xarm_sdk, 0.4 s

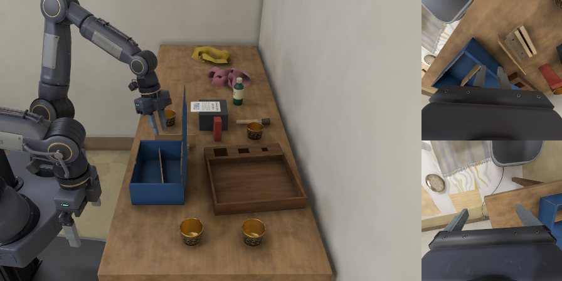R 367 -253 151, 0 0 -100, 0 100 0, 110. L 432 191 113, 20 -16 -97, 63 78 0, 25. Base. Camera 698 -771 772, -8 81 -58, 99 11 2
right.set_servo_cartesian([366.8, -252.7, 150.6, 180.0, -0.1, -180.0])
right.set_gripper_position(850)
left.set_servo_cartesian([431.8, 190.9, 112.5, 179.9, 15.2, 140.8])
left.set_gripper_position(196)
base.move(0.0, 0.0, 0.0)

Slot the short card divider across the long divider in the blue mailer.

right.set_servo_cartesian([366.6, -252.6, 150.7, 180.0, -0.1, -180.0])
left.set_servo_cartesian([432.2, 209.1, 109.7, 180.0, 15.2, 158.3])
left.set_gripper_position(227)
base.move(0.1, 0.0, 0.0)
